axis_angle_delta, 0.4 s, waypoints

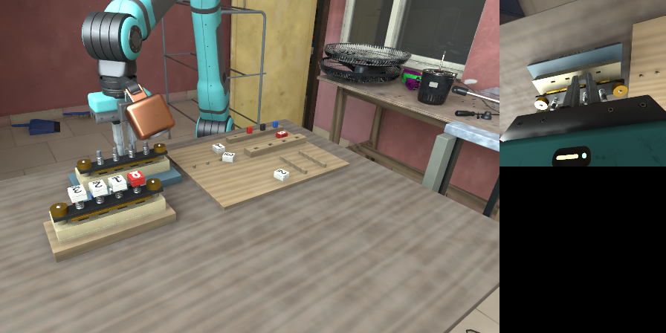R 389 -598 68, 0 0 -100, 26 97 0, 12. Camera 1017 -971 402, -55 69 -47, 77 64 5

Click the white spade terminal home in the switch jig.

position: 0.0 0.0 -0.8; rotation: -0.24 -0.97 0.11 0.1; gripper: 0.0
